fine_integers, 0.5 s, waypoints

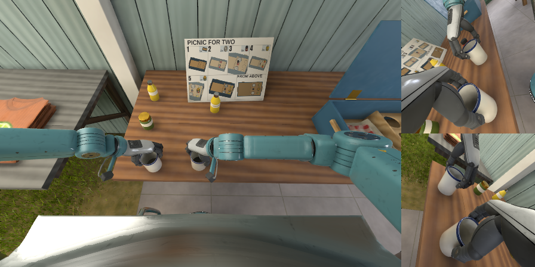R 358 9 72, 0 0 -100, 64 77 0, 61, tips 15 8 124, 21 84 125, 4 85 126. L 352 196 71, 0 0 -100, -50 87 0, 61, tips 15 -8 124, 21 -84 125, 4 -84 125. Base. Head 0 57. Camera 113 0 629, 54 0 -84, 0 -100 0
35751,930,7174,10747,29512,-9,6146,1549,828,12428,2080,8447,12526,414,8501,12561,35224,19635,7133,8118,-30338,-16,6119,1530,-810,12437,2107,-8426,12522,425,-8431,12542,0,0,0,-7,10011

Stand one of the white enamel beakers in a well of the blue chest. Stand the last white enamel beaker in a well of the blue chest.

35746,926,7176,10679,29535,-8,4457,1557,2126,12330,2085,7690,12527,410,8032,12515,35220,19635,7137,8136,-30355,8,4431,1538,-2126,12337,2122,-7434,12520,419,-7907,12450,4,-58,0,-29,9983
